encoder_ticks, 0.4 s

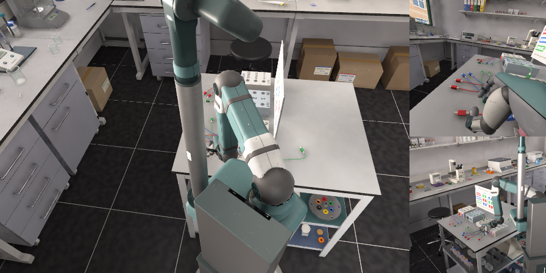R joints -61 64 124 -60 46, 265 440 57, -20 53 -82, 90 44 6, 15, tips 17 26 106, 17 68 108, 6 43 74. Torso joints 822. Base. Camera -366 -159 1173, 46 45 -76, 66 -75 -5
1354,2778,3458,1368,2571,15,17,26,106,17,68,108,6,43,74,822,0,0,2048

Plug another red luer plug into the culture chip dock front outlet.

1345,2830,3411,1369,2643,14,17,26,106,17,67,108,6,43,74,822,0,0,2048
